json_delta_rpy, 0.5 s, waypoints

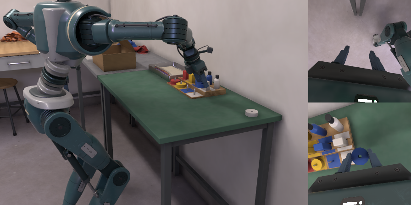R 536 -289 860, 42 -7 -91, -18 -98 -1, 48. L 128 396 702, 8 -3 -100, -31 -95 0, 60. Base. Camera -447 -1420 1305, 51 79 -34, 84 -54 -1

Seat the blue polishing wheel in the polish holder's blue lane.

{"right": {"position": {"x": 16.8, "y": 112.9, "z": -5.8}, "rotation": {"roll": 0.1, "pitch": -0.1, "yaw": 0.1}, "grip": 0.39}, "base": {"forward": -0.2, "left": 0.1, "turn_left": 0.0}}
